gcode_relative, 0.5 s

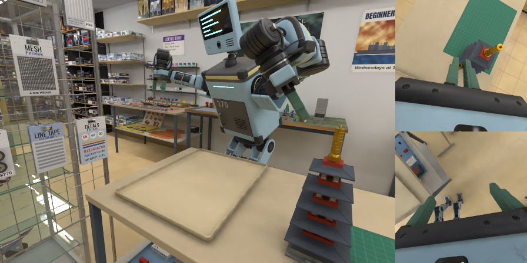R 438 -278 315, 17 0 -98, 0 -100 0, 110. L 486 628 312, -33 46 -82, 82 57 -1, 11. Base. Camera 976 865 386, -58 -78 -25, -81 59 3

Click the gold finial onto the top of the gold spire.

T2 G91 G1 X31.8 Y62.4 Z16.5 A3.4 B2.3 C-14.1 S0.0
